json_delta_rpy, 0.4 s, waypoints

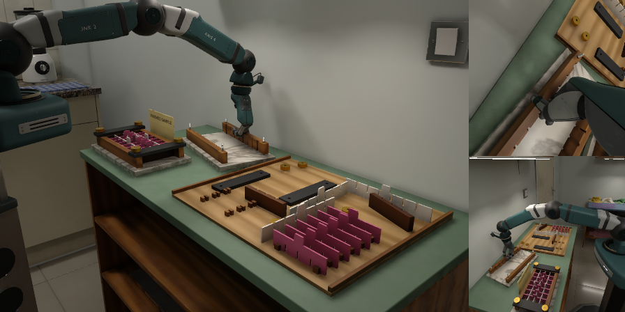R 690 -193 878, 24 54 -81, -50 -65 -57, 0, tips 49 58 112, 18 45 119, 5 40 110. Base. Camera -439 -881 1254, 80 50 -33, 52 -85 -1

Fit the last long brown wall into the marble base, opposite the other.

{"arm": {"position": {"x": 0.1, "y": 0.1, "z": -10.4}, "rotation": {"roll": -0.1, "pitch": -0.1, "yaw": -0.1}, "thumb": {"thumb_x": -8.1, "thumb_y": 5.1, "thumb_z": -0.9}, "index": {"index_x": 1.0, "index_y": -5.1, "index_z": -3.0}, "middle": {"middle_x": -0.3, "middle_y": -0.5, "middle_z": 0.3}}}
